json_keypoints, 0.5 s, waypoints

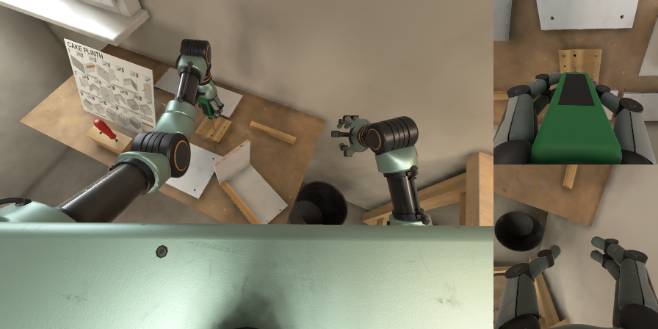R 486 -314 218, 54 -3 -84, 84 0 54, 46, tips 0 -32 145, 12 31 147, -12 31 147. L 630 147 165, -2 2 -100, 48 88 1, 35, tips 0 26 145, 12 -27 146, -12 -26 146. Base. Camera 115 -1 786, 42 0 -91, 1 -100 0
{"right": {"points": [420.8, -309.6, 318.5, 458.1, -313.4, 199.9, 513.4, -313.6, 235.6], "thumb": [0.0, -32.0, 145.4], "index": [11.5, 31.2, 146.7], "middle": [-11.5, 30.7, 146.6]}, "left": {"points": [631.8, 145.6, 285.2, 642.8, 171.6, 165.4, 616.6, 123.4, 165.1], "thumb": [0.0, 25.6, 144.6], "index": [11.5, -26.7, 145.8], "middle": [-11.5, -26.1, 145.9]}, "base": [0.0, 0.0, 0.000]}

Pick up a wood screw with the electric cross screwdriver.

{"right": {"points": [420.9, -309.3, 318.5, 458.1, -313.2, 199.8, 513.7, -313.4, 235.6], "thumb": [0.0, -32.2, 145.5], "index": [11.5, 31.2, 147.2], "middle": [-11.5, 30.9, 146.7]}, "left": {"points": [632.4, 145.6, 284.1, 632.3, 166.6, 164.2, 627.1, 126.6, 164.0], "thumb": [0.0, -17.1, 119.7], "index": [11.5, 5.4, 132.8], "middle": [-11.5, 9.9, 129.9]}}
